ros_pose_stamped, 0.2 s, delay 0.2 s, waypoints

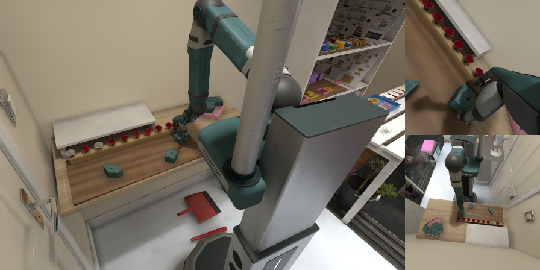R 496 121 52, 1 -6 -100, 95 32 0, 43, tips 15 7 125, 15 87 126, 6 43 74. Base. Camera -331 417 734, 70 -36 -61, -41 -91 6
pose: {position: {x: 0.4963, y: 0.1214, z: 0.0519}, orientation: {x: 0.583, y: 0.812, z: -0.019, w: 0.023}}
gripper: {position: 0.0433}
thumb: {thumb_x: 0.0151, thumb_y: 0.0067, thumb_z: 0.1246}
index: {index_x: 0.0153, index_y: 0.0870, index_z: 0.1257}
middle: {middle_x: 0.0065, middle_y: 0.0431, middle_z: 0.0741}
base: {forward: 0.0000, left: 0.0000, turn_left: 0.000}

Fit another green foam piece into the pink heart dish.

pose: {position: {x: 0.4962, y: 0.1214, z: 0.0464}, orientation: {x: 0.588, y: 0.809, z: -0.016, w: 0.022}}
gripper: {position: 0.0430}
thumb: {thumb_x: 0.0151, thumb_y: 0.0068, thumb_z: 0.1246}
index: {index_x: 0.0153, index_y: 0.0873, index_z: 0.1252}
middle: {middle_x: 0.0065, middle_y: 0.0431, middle_z: 0.0742}
